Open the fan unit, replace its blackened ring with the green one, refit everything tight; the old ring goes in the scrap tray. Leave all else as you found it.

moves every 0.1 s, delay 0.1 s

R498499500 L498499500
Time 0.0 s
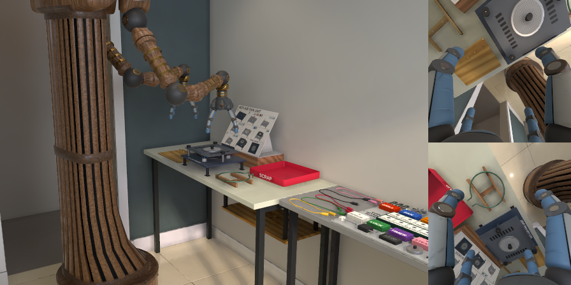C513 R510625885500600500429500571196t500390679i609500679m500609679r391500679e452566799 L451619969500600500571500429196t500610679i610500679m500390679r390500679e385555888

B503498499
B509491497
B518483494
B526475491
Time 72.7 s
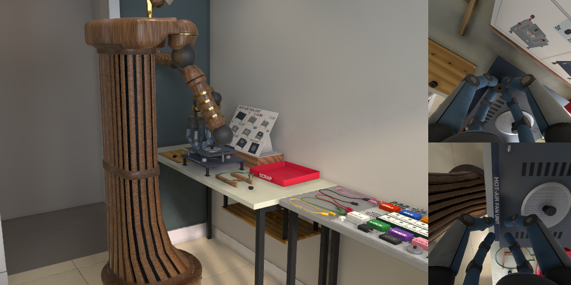C513 R476658918500600500598500478036t500472679i527500679m500528679r473500678e510622826 L500665981500600499590501544021t500520679i520501678m501479679r479499679e430537999

L500498499501452500500r514502492
L500498499501452500500
L500499499500451500500e488519500
L500498499500451500500
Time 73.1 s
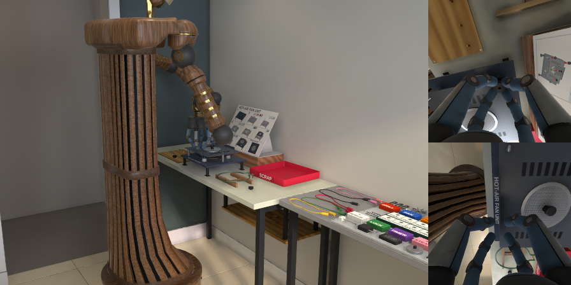C513 R476658918500600500598500478036t500472679i527500679m500528679r473500678e510622826 L500665981500600500535500594021t500519679i520500678m501479679r480499679e425545999

L500498499500452500500
L500498499500452500500e489521498
L500498499501451500500
L500498499501451500500m497515492r513503493
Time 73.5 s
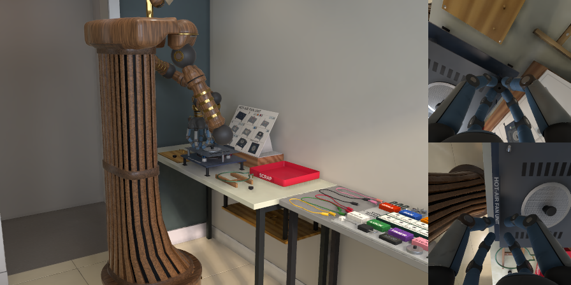C513 R476659918500600500598500478036t500472679i527500679m500528679r473500678e510622826 L500665981500600499461500592021t500519679i520500678m501479679r480499678e419554999

L500498499500452499500e489522495
L500499499500452499500
L500499499500450500500
L500498499500449500500e491525491
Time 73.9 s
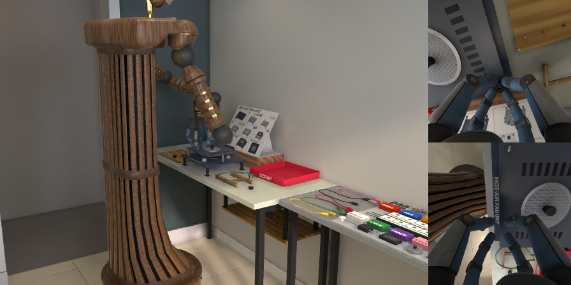C513 R476658918500600500598500478036t500472679i527500679m500528679r473500678e510622826 L500665981500600500413500549021t500520679i520500678m501479679r480499678e413564999

L500499499501450500500
L500499500501450500500
L500498500500449500500t500489494i487498493m496515492r513503493e490527486
L500498500500449500500
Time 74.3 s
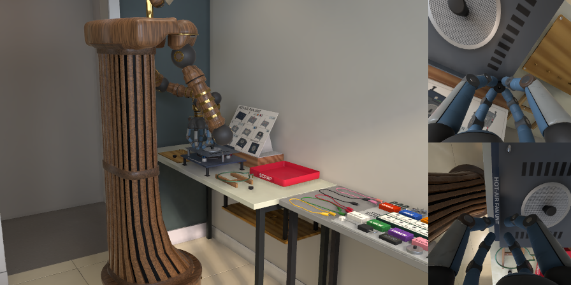C513 R476658918500600500598500478036t500472679i527500679m500528679r473500678e510622826 L500665981500600500407500463021t500520679i520500678m501479679r480500678e408576999

L500499500501448500500e492529483
L500498500501447500500
L500498499501447500500e492530479
L499500499501447500500i489499494m498514492
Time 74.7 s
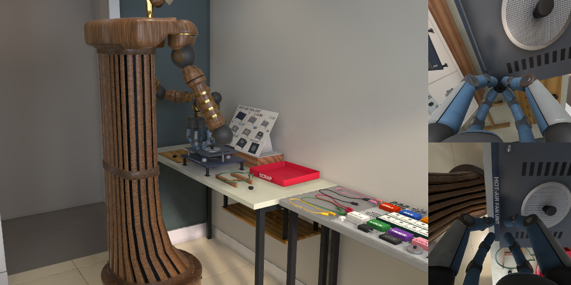C513 R476658918500600500598500478036t500472679i527500679m500528679r473500678e510622826 L500665981500600499463499407021t500520679i520500678m499480679r479501679e403590999

L499500499501447500500e495530474
L499500499501447500500
L499498499501463500500e499518481
L499496499501486500500
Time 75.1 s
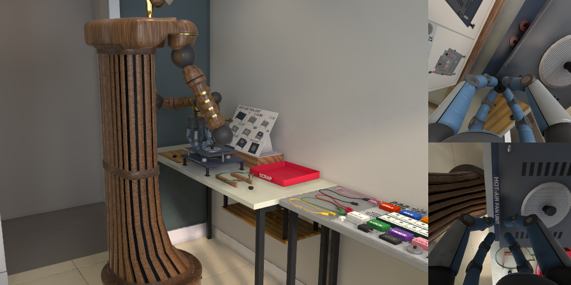C513 R476659918500600500598500478036t500472679i527500679m500528679r473500678e510622826 L500665981500600499541499409021t500520679i520500678m499480678r479501679e400604999

Li489501495m500514493r514501493
L500498499
hold
hold
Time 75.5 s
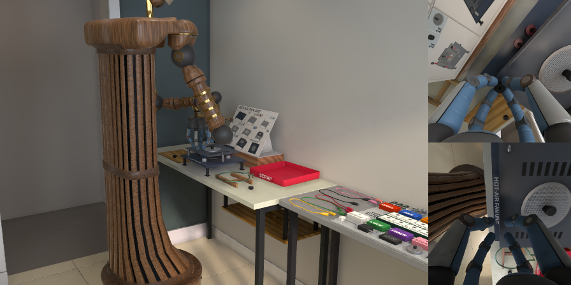C513 R476659918500600500598500478036t500472679i527500679m500528679r473500678e510622826 L500664981500600500546500411021t500520679i520500678m499480679r479501679e400605999

L496491500500501500500
L490484502500503500500
L476486508500505500500
L463492512500508500500e465495509
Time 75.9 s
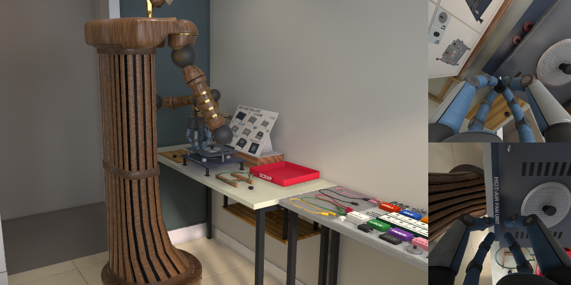C513 R476659918500600500598500478036t500472679i527500679m500528679r473500678e510622826 L497660983500600500543500410021t500520679i520501678m499480679r479500679e398604999

L455496515500510500500e456492510
L452498516500511500500e453490508
L451499516500511501500t500488493m499513493e452487507
L452500516500512501500e453484507
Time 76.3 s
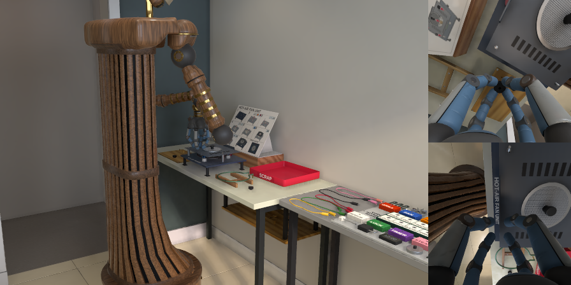C513 R476658918500600500598500478036t500472679i527500679m500528679r473500678e510622826 L478658990501600501529500404021t500520679i520500678m499480679r479500679e378601999

L453500516499513501500e453482506
L453501516499513501500e453479504
L453507516500512501500e455479500
L457515514500512501500e459481498
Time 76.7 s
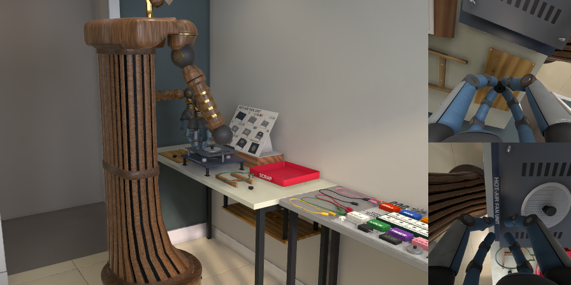C513 R476658918500600500598500478036t500472679i527500679m500528679r473500678e510622826 L457659998501600500509500400021t500520679i520500678m499479679r479500679e356593999

L468528510500512501500e472487497
L480540506500511501500
L492546502500511501500
L498546500500510500500
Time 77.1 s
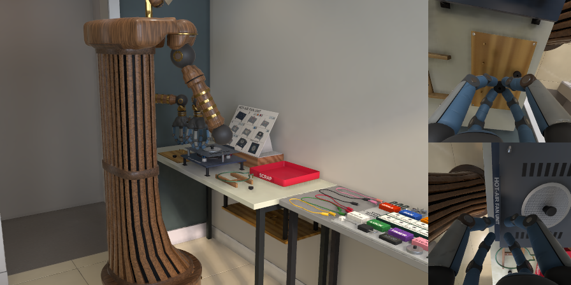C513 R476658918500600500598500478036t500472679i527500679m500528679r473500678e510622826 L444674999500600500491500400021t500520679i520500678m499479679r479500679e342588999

L500538499500509500500
L499528498500507500500
L499518498500504500500
L500512498e504502501
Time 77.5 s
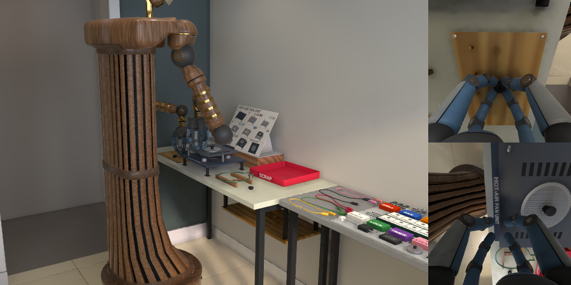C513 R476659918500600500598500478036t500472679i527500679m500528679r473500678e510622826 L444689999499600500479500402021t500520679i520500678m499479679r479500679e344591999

L500505499
hold
L500499499
hold
hold
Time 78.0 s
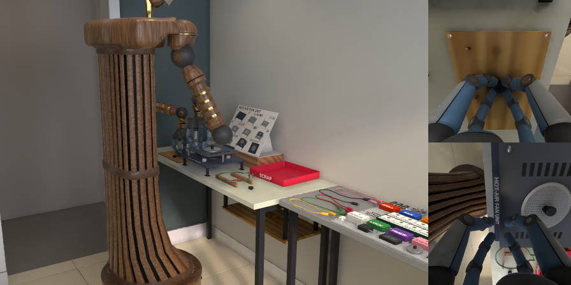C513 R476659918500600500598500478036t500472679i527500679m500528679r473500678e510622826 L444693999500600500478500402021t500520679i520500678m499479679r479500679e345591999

hold
hold
L501498498
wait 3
Lt500494497i494501497m500507497r507501497
Lt500501500i499500500m500501500r501500500
Li501500500m500499500r499500500
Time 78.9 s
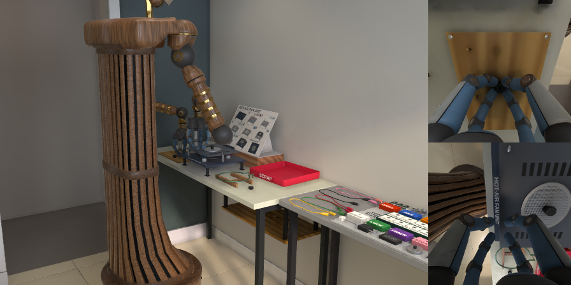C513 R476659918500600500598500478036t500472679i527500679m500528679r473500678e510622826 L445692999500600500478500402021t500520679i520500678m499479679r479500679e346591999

Lt500501500i502500500m500498500r498500500
Lt500501499i502500499m500498499r498500499
Lt500502499i503500499m500497499r497500499
Lt500509500i508500500m500492500r492500500
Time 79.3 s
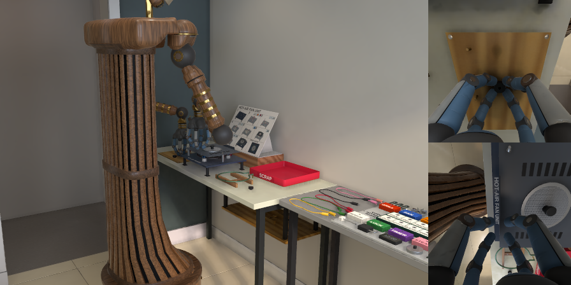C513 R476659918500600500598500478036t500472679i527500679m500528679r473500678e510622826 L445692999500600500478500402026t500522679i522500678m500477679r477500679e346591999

Lt500509500i509500501m500492500
hold
hold
hold
